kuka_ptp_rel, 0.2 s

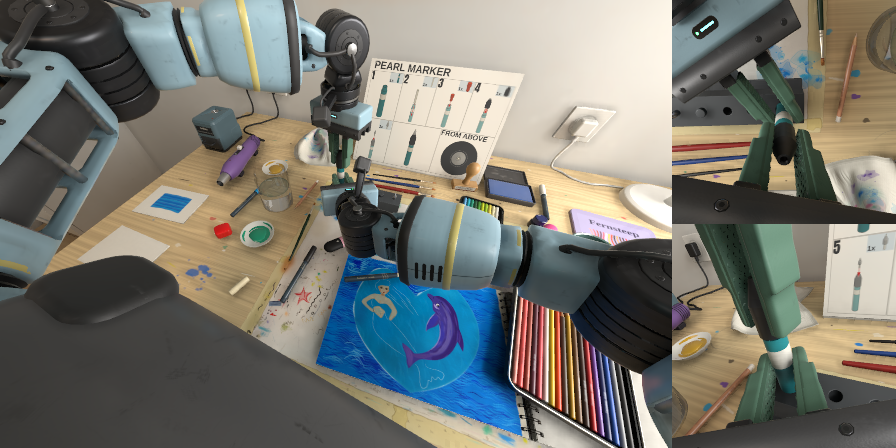R joints 120 -5 -107 83 1 -52 -81, 613 211 62, 79 56 -26, 58 -82 2, 17. L joints 143 33 -106 79 -74 86 35, 615 213 114, 1 -1 -100, 15 99 -1, 19. Torso joints 266. Base. Head 26 51. Camera 225 33 411, 57 28 -77, 44 -90 0

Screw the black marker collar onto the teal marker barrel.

R: GRIP(0.0)
L: PTP_REL {A1 -1.45, A2 0.50, A3 2.36, A4 0.42, A5 -1.82, A6 0.93, A7 -23.46}
L: GRIP(0.2)
